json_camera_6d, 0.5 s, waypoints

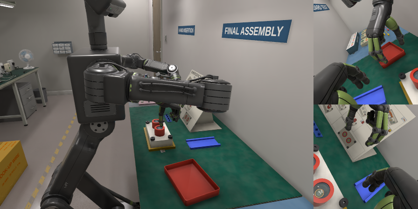R 57 81 907, 2 93 36, 78 -24 58, 71, tips 15 4 124, 24 90 126, 6 90 125, -10 41 66, -21 39 59. L 115 1 1052, 0 100 5, -30 -5 95, 65, tips 15 -7 124, 24 -86 126, 6 -87 125, -10 -40 66, -21 -39 59. Base. Camera 564, -1 -93 -37
{"right": {"position": [0.057, 0.081, 0.907], "rotation": [-0.630, -0.272, 0.727, 0.776, -0.242, 0.582], "gripper": 0.071, "thumb": [0.015, 0.004, 0.124], "index": [0.024, 0.090, 0.126], "middle": [0.006, 0.090, 0.125], "ring": [-0.010, 0.041, 0.066], "little": [-0.021, 0.039, 0.059]}, "left": {"position": [0.115, 0.001, 1.052], "rotation": [-0.955, 0.017, -0.297, -0.297, -0.048, 0.954], "gripper": 0.065, "thumb": [0.015, -0.007, 0.124], "index": [0.024, -0.086, 0.126], "middle": [0.006, -0.087, 0.125], "ring": [-0.010, -0.040, 0.066], "little": [-0.021, -0.039, 0.059]}, "base": [0.000, 0.000, 0.000]}

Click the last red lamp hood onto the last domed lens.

{"done": true}
